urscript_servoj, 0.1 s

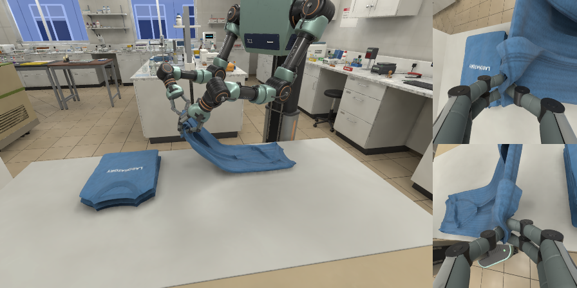R joints 19 6 85 47 -105 38, 504 -127 1038, -7 64 -77, 87 -33 -35, 0, tips 0 -8 143, 12 9 144, -12 8 144. L joints 19 -7 85 25 -80 -25, 602 69 1038, 36 -53 -77, -78 28 -56, 1, tips 0 9 143, 12 -9 145, -12 -10 145. Torso joints 915. Base. Camera 951 801 1412, -50 -72 -48, -82 58 -1
servoj([0.3354, 0.0992, 1.4768, 0.8140, -1.8278, 0.6548]) # right
rq_move(255) # right
set_thumb([0.000, -0.008, 0.143]) # right
set_index([0.012, 0.009, 0.144]) # right
set_middle([-0.012, 0.008, 0.144]) # right
servoj([0.3297, -0.1196, 1.4826, 0.4436, -1.3959, -0.4390]) # left
rq_move(253) # left
set_thumb([0.000, 0.009, 0.143]) # left
set_index([0.012, -0.009, 0.145]) # left
set_middle([-0.012, -0.010, 0.145]) # left
set_torso([0.915])
set_base([0.000, 0.000, 0.0000])

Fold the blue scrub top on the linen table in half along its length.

servoj([0.3300, 0.0991, 1.4570, 0.8101, -1.8105, 0.6368]) # right
set_thumb([0.000, 0.009, 0.134]) # right
set_index([0.012, -0.003, 0.139]) # right
set_middle([-0.012, -0.004, 0.139]) # right
servoj([0.3276, -0.1183, 1.4586, 0.4469, -1.3732, -0.4505]) # left
rq_move(255) # left
set_thumb([0.000, -0.007, 0.135]) # left
set_index([0.012, 0.005, 0.139]) # left
set_middle([-0.012, 0.004, 0.139]) # left
set_torso([0.933])
set_base([0.000, 0.000, 0.0004])
